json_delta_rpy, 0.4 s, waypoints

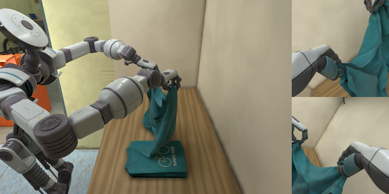R 841 -58 458, 35 36 -87, 60 63 50, 0, tips 23 52 151, 31 72 154, 6 67 152. L 747 277 354, 29 -6 -96, -94 17 -29, 0, tips 23 -52 151, 29 -74 155, 5 -69 153. Base. Camera 709 -1120 994, -1 88 -48, 100 0 -1

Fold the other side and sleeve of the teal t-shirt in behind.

{"right": {"position": {"x": 16.1, "y": 42.7, "z": 33.2}, "rotation": {"roll": 0.9, "pitch": -1.2, "yaw": 2.3}, "thumb": {"thumb_x": 2.0, "thumb_y": 22.6, "thumb_z": -10.4}, "index": {"index_x": -1.1, "index_y": -18.1, "index_z": -7.2}, "middle": {"middle_x": 0.3, "middle_y": -3.4, "middle_z": -1.7}}, "left": {"position": {"x": 30.4, "y": 78.1, "z": 49.7}, "rotation": {"roll": -0.8, "pitch": -4.1, "yaw": -1.5}, "thumb": {"thumb_x": 1.2, "thumb_y": -21.5, "thumb_z": -9.0}, "index": {"index_x": -0.3, "index_y": 22.1, "index_z": -9.1}, "middle": {"middle_x": 0.7, "middle_y": 7.4, "middle_z": -3.6}}, "base": {"forward": 0.1, "left": 0.0, "turn_left": 0.0}}
